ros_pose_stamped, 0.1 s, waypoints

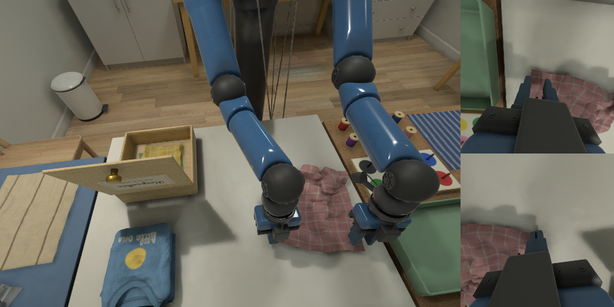R 693 -97 31, 18 0 -98, -1 -100 0, 2. L 729 115 46, 19 -2 -98, -11 -99 0, 28. Base. Camera 826 -203 609, -58 4 -81, 13 99 -4
right_pose: {position: {x: 0.6928, y: -0.0970, z: 0.0305}, orientation: {x: 0.996, y: -0.003, z: 0.091, w: 0.001}}
right_gripper: {position: 0.0021}
left_pose: {position: {x: 0.7286, y: 0.1149, z: 0.0457}, orientation: {x: 0.994, y: -0.056, z: 0.094, w: 0.005}}
left_gripper: {position: 0.0276}
base: {forward: 0.0000, left: 0.0000, turn_left: 0.000}

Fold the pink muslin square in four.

right_pose: {position: {x: 0.6926, y: -0.0967, z: 0.0305}, orientation: {x: 0.996, y: 0.001, z: 0.089, w: 0.002}}
right_gripper: {position: 0.0049}
left_pose: {position: {x: 0.7454, y: 0.1107, z: 0.0225}, orientation: {x: 0.993, y: -0.060, z: 0.097, w: 0.009}}
base: {forward: 0.0000, left: -0.0001, turn_left: 0.000}
